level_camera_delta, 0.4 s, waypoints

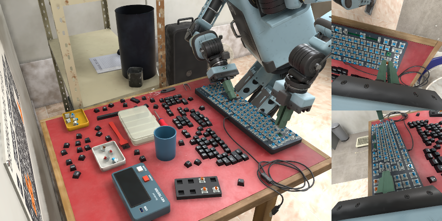R 238 562 971, 31 66 -69, -89 -6 -46, 0. L 340 526 739, -15 99 1, 44 8 -89, 6. Base. Camera 1346, -1 54 84, 100 2 0

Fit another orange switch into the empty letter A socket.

R498523503506500500500 L506521504500500500494 B500500500
